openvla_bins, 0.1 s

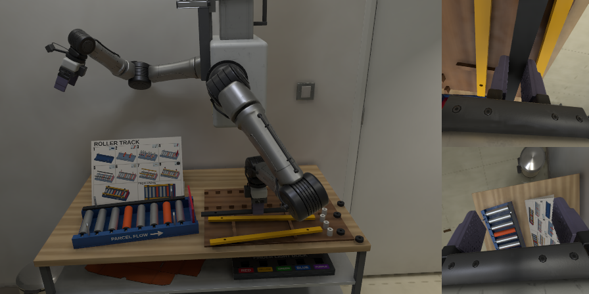R -583 -237 1349, -48 82 31, -3 -37 93, 94. L 134 227 1315, 3 93 38, 6 37 -93, 21. Base. Camera 810, -3 -93 -37

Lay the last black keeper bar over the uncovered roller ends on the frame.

128 128 128 128 128 128 255 112 122 129 128 128 128 40 128 128 128
